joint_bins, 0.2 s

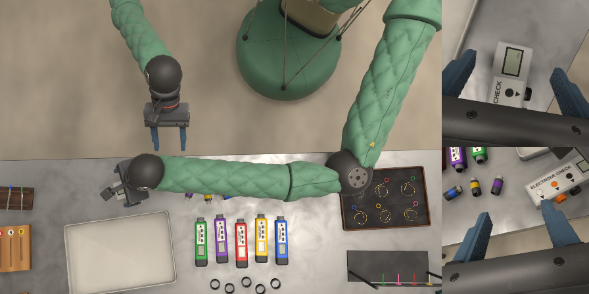R joints 48 30 -40 119 -138 83 24, 789 -51 941, 61 41 -68, 56 -83 1, 60. L joints 76 18 -74 80 -117 70 23, 959 -104 878, 40 -31 -86, -61 -79 0, 90. Torso joints 564. Camera 818 131 1918, -10 -7 -99, -56 83 0

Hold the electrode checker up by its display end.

128 128 128 128 128 128 128 139 127 128 128 128 127 127 128 165 128
